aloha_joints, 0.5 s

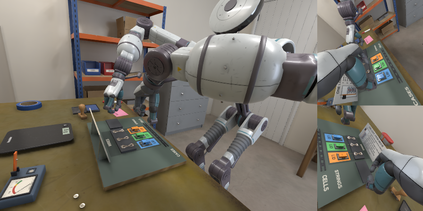R joints 163 49 -147 118 -103 21 -147, 700 -194 65, 0 0 -100, 77 64 0, 3, tips 24 41 134, 27 76 135, 9 54 93. L joints 124 48 -89 111 107 -57 -32, 657 54 121, 0 0 -100, -2 100 0, 26, tips 24 -26 134, 25 -90 135, 9 -54 92. Torso joints 289. Base. Camera 918 526 357, -53 -79 -31, -84 53 9
[2.158, 0.845, -1.551, 1.935, 1.875, -1.004, -0.561, 0.22, 0.024, -0.026, 0.134, 0.025, -0.090, 0.135, 0.009, -0.054, 0.092, 2.846, 0.856, -2.574, 2.060, -1.797, 0.373, -2.565, 0.02, 0.024, 0.041, 0.134, 0.027, 0.076, 0.135, 0.009, 0.054, 0.093, 0.289, 0.000, 0.000, 0.000]

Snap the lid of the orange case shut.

done
